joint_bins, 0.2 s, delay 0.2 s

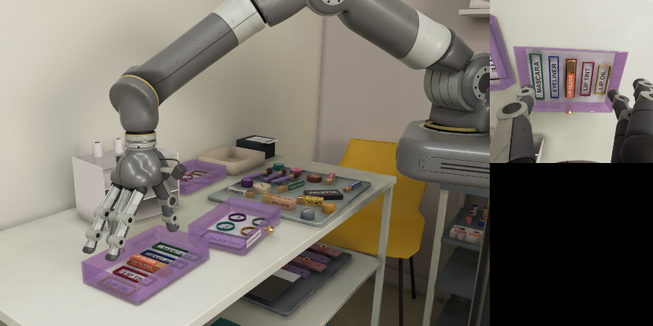R joints -46 57 -19 72 5 64 -77, 606 397 82, -3 3 -100, 15 99 3, 140, tips 0 -81 180, 30 113 166, 0 82 181, -30 113 166. Torso joints 775. Base. Camera 91 1086 460, 38 -88 -26, -92 -40 1

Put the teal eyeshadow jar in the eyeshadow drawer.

128 127 127 128 128 129 129 255 128 131 128 128 128 128 128 125 128 128 129 127 128 128 128 128
